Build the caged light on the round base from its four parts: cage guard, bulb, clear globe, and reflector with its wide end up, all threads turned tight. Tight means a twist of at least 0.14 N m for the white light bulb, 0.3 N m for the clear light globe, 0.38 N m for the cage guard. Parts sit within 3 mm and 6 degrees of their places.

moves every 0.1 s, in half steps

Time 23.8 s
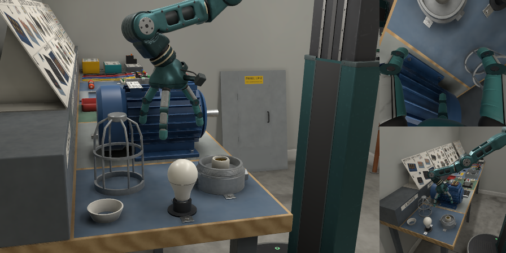C516 R487566492500600500409500459148t500416653i573542653m427542653e520484521

hold
R503504495498492502500t500506500i495497500m505497500
R507510486497478505500t500512500i490494500m510494500
R516514476497466507500t500511500i490494500m510494500
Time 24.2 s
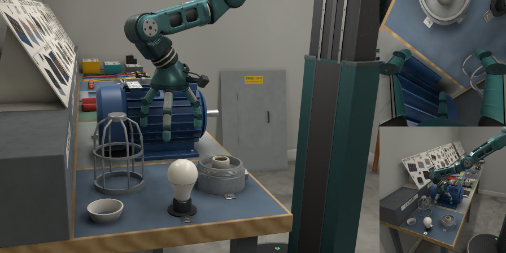C516 R488567490498600498414498450135t500425653i565538653m435538653e522485520

R522514469497460507500t500509500i491495500m509495500
R526512464497458505500t500506500i491495500m509495500
R527508462496460503500t500505500i491495500m509495500
R529502460496460503500t500505500i491495500m509495500
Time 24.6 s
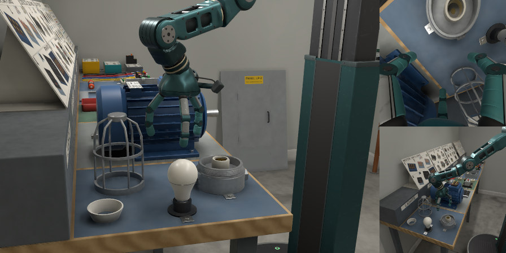C516 R493569483496600495432494427113t500433653i555532653m445532653e527486516

R530496457498460502500t500507500i491495500m509495500
R529490453498458502500t500508500i491495500m510495500
R527484452498458502500t500508500i496498500m504498500
R523478451498460500500t500508500i496498500m504498500
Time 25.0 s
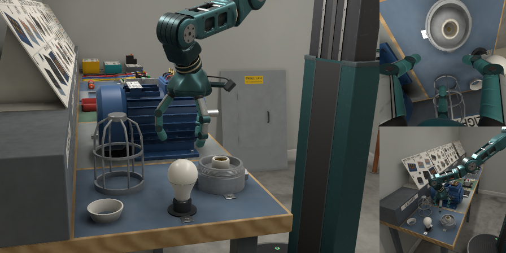C516 R499567473496600493456492411094t500442653i547527653m454527653e533486510

R521472451498460500500t500508500i497498500m503498500
R519468451498460500500t500499500i496498500m504497500
R519466453498460500500t500507499i485491497m515491497
R517460454498460500500t500502500i499500500m500500499
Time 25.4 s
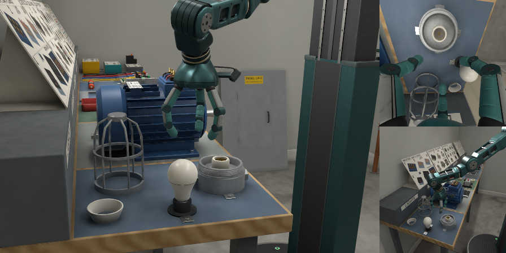C516 R503560463499600491483491402076t500448653i538522652m463522652e536482504

R518460456500458500500t500507499i494497499m505497499
R518458458502458502500t500501500i507504501m493504501
R518458460502460502500t500499500
R519456462504460501500t500498500
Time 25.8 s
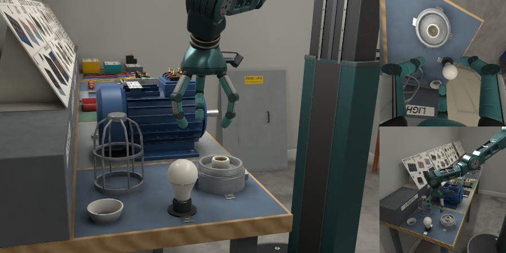C516 R506553456501600492509492401080t500451652i541524652m459524652e540478499

R518456466504460501500t500499500
R518456470506460501500
R519458474509460502500
R516460478507462505500
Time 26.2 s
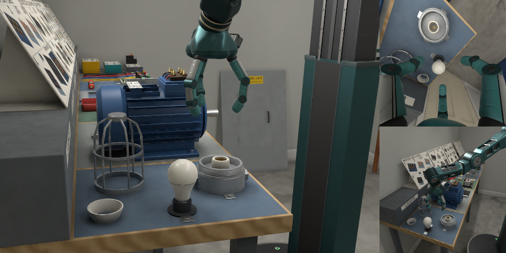C516 R511543449501600497541497409084t500449652i543525653m457525652e544473494

R515468483507464503500
R511480492505474503500
R503488495502488502500
hold
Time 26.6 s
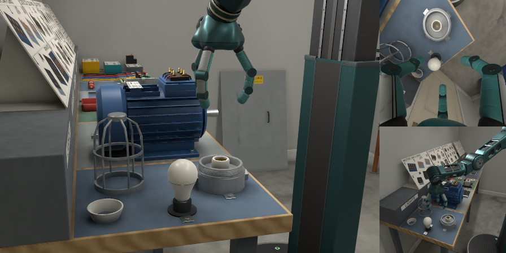C516 R512539447500600500554500416084t500449652i543525653m457525652e548475493

R498500500
hold
hold
B501500500
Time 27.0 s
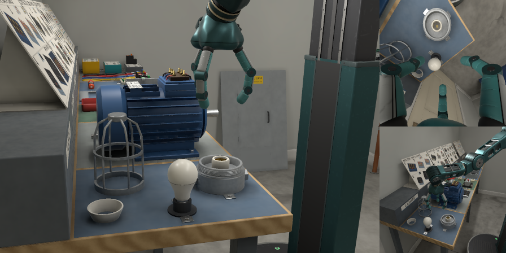C516 R512539447500600500554500416084t500449652i543525653m457525652e547475493

B508500500
B522500500
B537500500
B549500500
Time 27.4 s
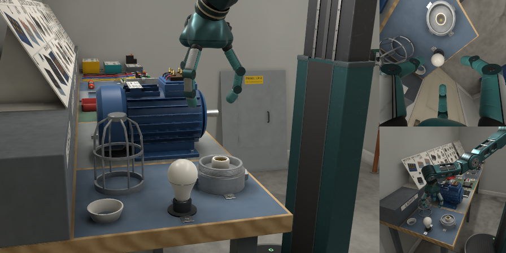C516 R504538443499600500554500416084t500449652i543525653m457525652e540475489

B558500499
B563500499
B564500499
B560500500
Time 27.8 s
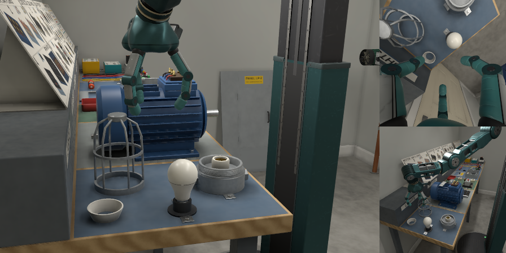C516 R479539432500600500553500415084t500449652i543525653m457525652e518475479

B554500500
B544500500
B531500500
B516500500
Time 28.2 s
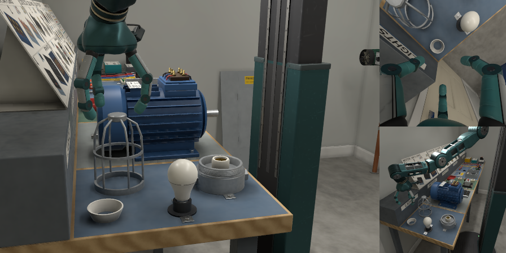C516 R463540425501600500553500415084t500449652i543525653m457525652e501475472

hold
hold
hold
hold
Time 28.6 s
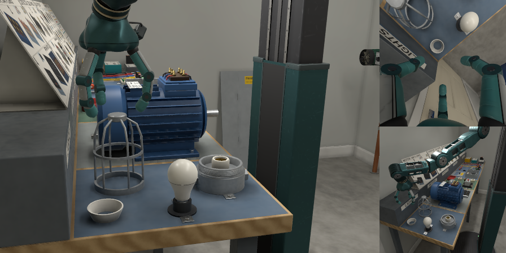C516 R465538426500600500553500415084t500449652i543525653m457525652e499475471

hold
hold
hold
hold
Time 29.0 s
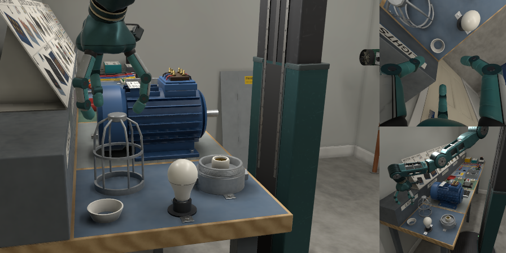C516 R464539425500600500553500415084t500449652i543525653m457525652e499475471

hold
R500504502
R498514500e500514500
R498528498e500528500
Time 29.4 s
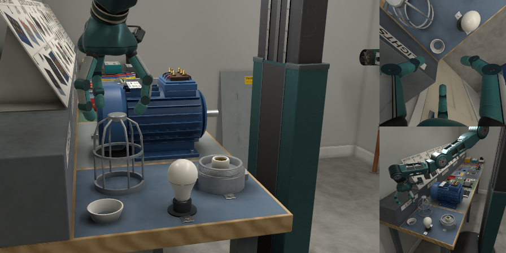C516 R464541426500600500553500415084t500449652i543525653m457525652e499475471

R500540500e500542500
R500548500e500542498
R502554500e500540498
R500550500e500540498
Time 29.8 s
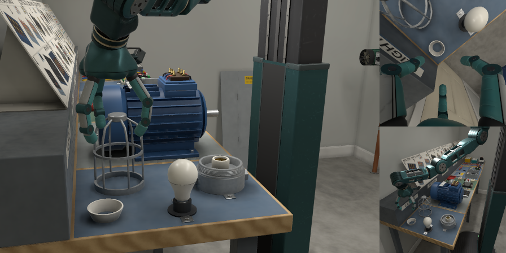C516 R464551426500600500553500415084t500449652i543525653m457525652e499484471

R500544500e500542500
R498538500e500542500
R500540500e500542500
R500542500e500542500
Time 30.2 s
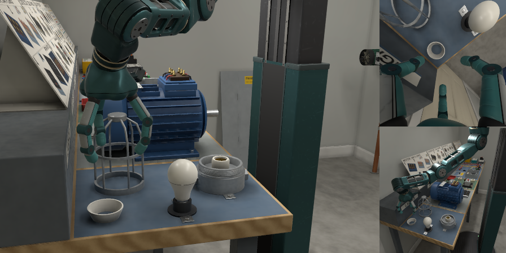C516 R464560426500600500553500415084t500449652i543525653m457525652e499492471

R500542500e500542500
R500540500e500542500
R500542500e500542500
R500542500e500542500
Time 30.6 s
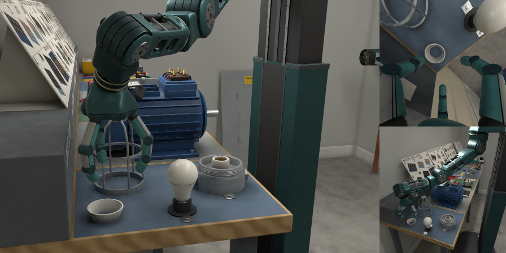C516 R464569426500600500553500415084t500449652i543525653m457525652e499501471

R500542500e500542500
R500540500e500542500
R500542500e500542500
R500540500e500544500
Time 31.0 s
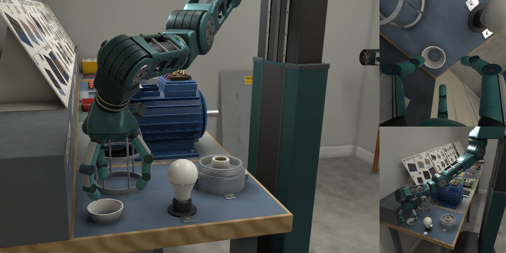C516 R464577426500600500553500415084t500449652i543525653m457525652e499509471

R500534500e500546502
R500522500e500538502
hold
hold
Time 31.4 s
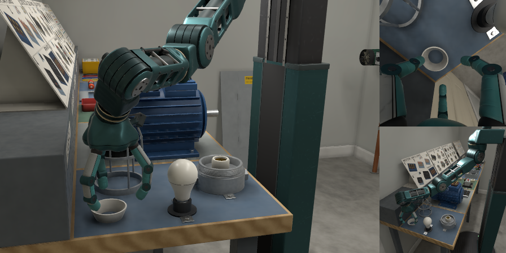C516 R464581426500600500553500415084t500449652i543525653m457525652e499517471

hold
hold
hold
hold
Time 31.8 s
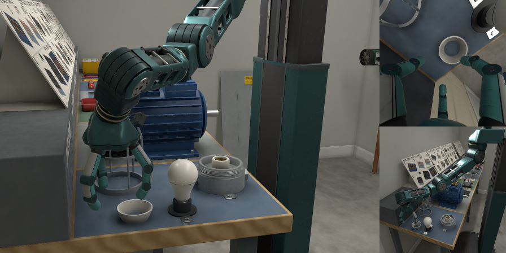C516 R464581426500600500553500415084t500449652i543525653m457525652e499516471

hold
hold
R502498500500490500500
R504498497500480500500
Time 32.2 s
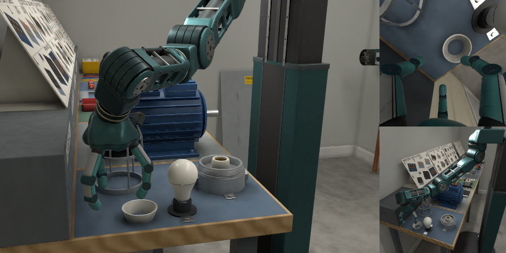C516 R464581425500600500557500418084t500449652i543525653m457525652e500517471

R505496497500470500500
R507494496500464500500
R509494496500460502500
R509494496500460502500
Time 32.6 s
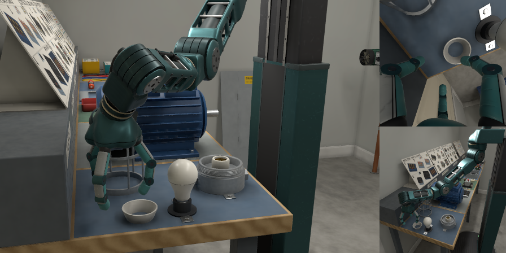C516 R466580425500600500576501435084t500449652i543525653m457525652e503524474

R512494498500458500500
R512494498500458500500
R512496500500458500500
R510498500500460500500
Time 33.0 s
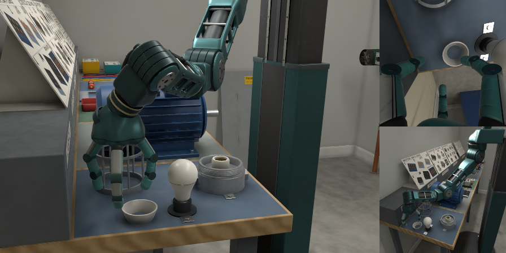C516 R468578424500600500592500460084t500449652i543525653m457525652e507530478

R511500502500460500500
R511502504500460500500
R512504508500460500500
R510506510500460500500
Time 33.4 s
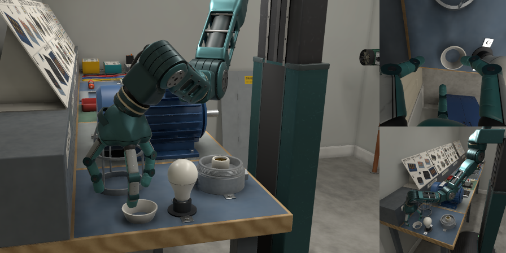C516 R471579425500600501599500488084t500449652i543525653m457525652e509536483

R509512513500458500500
R507516515500458500500
R505522517500460498500
R504528518500462498500
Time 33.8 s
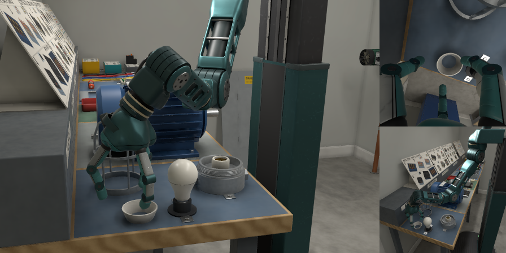C516 R472582428500600501598500518084t500449652i543525653m457525652e511543490

R503536514500464500500
R502540510498468500500
R501534506498478500500
R500522502500488500500
